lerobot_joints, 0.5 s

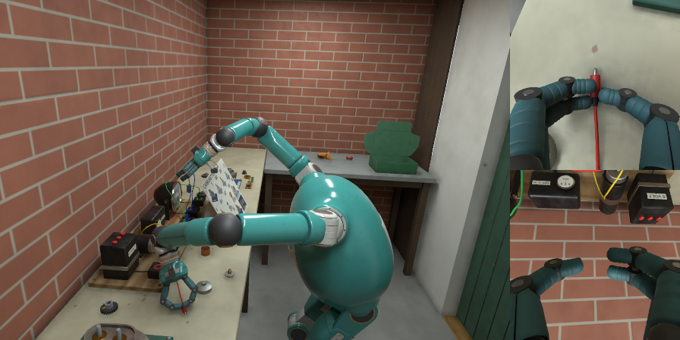R joints 148 49 -92 96 82 -73 -14, 594 -2 327, 74 7 -67, -11 99 -1, 26, tips 0 -22 130, 12 21 131, -12 21 131. L joints 115 59 -109 80 -76 100 56, 490 343 8, -40 42 -81, 90 36 -26, 4, tips 0 13 129, 12 -6 129, -12 -11 131. Torso joints 416. Base. Camera 232 1186 752, 6 -95 -31, -100 -7 4
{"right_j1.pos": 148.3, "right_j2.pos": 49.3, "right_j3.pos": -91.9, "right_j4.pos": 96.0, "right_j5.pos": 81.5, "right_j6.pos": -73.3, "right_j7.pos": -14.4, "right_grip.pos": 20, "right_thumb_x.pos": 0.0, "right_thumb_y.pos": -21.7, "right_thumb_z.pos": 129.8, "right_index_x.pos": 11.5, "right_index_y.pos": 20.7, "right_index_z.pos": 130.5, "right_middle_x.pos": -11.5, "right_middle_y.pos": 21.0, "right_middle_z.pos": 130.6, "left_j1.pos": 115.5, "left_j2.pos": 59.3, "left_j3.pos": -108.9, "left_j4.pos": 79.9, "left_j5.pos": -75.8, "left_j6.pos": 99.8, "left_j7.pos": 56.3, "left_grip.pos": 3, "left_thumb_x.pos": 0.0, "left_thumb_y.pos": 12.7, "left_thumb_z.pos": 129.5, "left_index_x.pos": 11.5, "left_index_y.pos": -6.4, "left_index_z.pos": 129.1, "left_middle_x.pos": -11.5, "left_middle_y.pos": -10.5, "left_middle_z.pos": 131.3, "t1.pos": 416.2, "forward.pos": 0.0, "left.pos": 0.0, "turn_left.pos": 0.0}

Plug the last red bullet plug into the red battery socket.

{"right_j1.pos": 148.3, "right_j2.pos": 49.3, "right_j3.pos": -92.0, "right_j4.pos": 96.0, "right_j5.pos": 81.5, "right_j6.pos": -73.3, "right_j7.pos": -14.4, "right_grip.pos": 20, "right_thumb_x.pos": 0.0, "right_thumb_y.pos": -21.6, "right_thumb_z.pos": 129.8, "right_index_x.pos": 11.5, "right_index_y.pos": 20.3, "right_index_z.pos": 130.7, "right_middle_x.pos": -11.5, "right_middle_y.pos": 21.7, "right_middle_z.pos": 130.2, "left_j1.pos": 118.1, "left_j2.pos": 60.8, "left_j3.pos": -108.1, "left_j4.pos": 81.0, "left_j5.pos": -75.0, "left_j6.pos": 102.6, "left_j7.pos": 56.1, "left_grip.pos": 0, "left_thumb_x.pos": 0.0, "left_thumb_y.pos": 10.4, "left_thumb_z.pos": 128.0, "left_index_x.pos": 11.5, "left_index_y.pos": -6.3, "left_index_z.pos": 129.2, "left_middle_x.pos": -11.5, "left_middle_y.pos": -5.7, "left_middle_z.pos": 129.1, "t1.pos": 416.3, "forward.pos": 0.0, "left.pos": 0.0, "turn_left.pos": 0.0}
